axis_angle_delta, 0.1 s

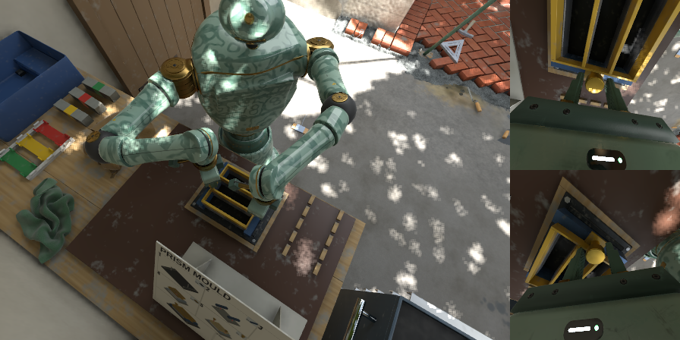R 427 -208 113, 1 1 -100, -99 -10 -1, 39. L 560 -74 116, -1 0 -100, -74 68 0, 39. Base. Camera 743 -165 815, -40 13 -91, 25 97 3

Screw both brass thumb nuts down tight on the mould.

right position: 0.0 0.0 0.0; rotation: 0.00 0.00 1.00 27.0
left position: 0.0 0.0 0.0; rotation: 0.00 0.00 1.00 27.0
base: 0.0 0.0 0.0
